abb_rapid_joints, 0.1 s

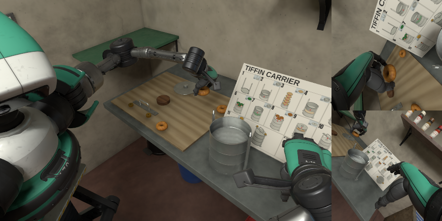R joints 84 7 -37 48 88 -75 -50, 651 38 278, 8 38 -92, 20 90 39, 96, tips 15 -12 123, 21 106 124, 4 106 125, -13 107 122, -28 104 102. L joints 104 75 -89 111 51 -109 64, 455 454 219, -31 29 -91, -69 -73 0, 33, tips 15 -13 124, 15 -78 125, 7 -44 64, -10 -41 58, -21 -41 53. Torso joints 235. Base. Camera 483 -313 706, -19 78 -60, 98 16 -10
T_ROB_R: MoveAbsJ [83.7,6.8,-36.7,48.1,87.7,-75.1,-50.1], vmax, fine, tool0;
T_ROB_R: g_MoveTo 96.0;
T_ROB_R: Set_thumb [15.0,-12.1,123.0];
T_ROB_R: Set_index [21.1,105.7,124.2];
T_ROB_R: Set_middle [4.0,106.3,125.3];
T_ROB_R: Set_ring [-12.5,106.7,121.6];
T_ROB_R: Set_little [-28.1,104.4,102.2];
T_ROB_L: MoveAbsJ [104.2,75.3,-89.0,110.7,51.1,-109.3,63.8], vmax, fine, tool0;
T_ROB_L: g_MoveTo 32.9;
T_ROB_L: Set_thumb [15.2,-13.3,123.9];
T_ROB_L: Set_index [15.2,-78.0,125.4];
T_ROB_L: Set_middle [6.5,-44.4,64.4];
T_ROB_L: Set_ring [-10.3,-41.5,58.0];
T_ROB_L: Set_little [-21.3,-41.0,52.7];
Set_torso [235.3];
Set_base [0.0,0.0,0.0];

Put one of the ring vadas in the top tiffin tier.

T_ROB_R: MoveAbsJ [83.5,6.7,-36.7,47.8,87.7,-75.1,-50.4], vmax, fine, tool0;
T_ROB_R: Set_thumb [14.9,-12.0,123.1];
T_ROB_R: Set_index [21.1,105.6,124.3];
T_ROB_R: Set_ring [-12.6,106.7,121.6];
T_ROB_L: MoveAbsJ [104.6,66.8,-88.5,109.5,53.6,-114.4,69.4], vmax, fine, tool0;
T_ROB_L: g_MoveTo 17.9;
T_ROB_L: Set_thumb [15.9,-20.6,123.5];
T_ROB_L: Set_index [15.9,-70.4,124.6];
T_ROB_L: Set_middle [6.6,-44.4,64.4];
T_ROB_L: Set_ring [-10.5,-41.8,57.6];
T_ROB_L: Set_little [-20.8,-40.2,53.3];
Set_torso [236.8];
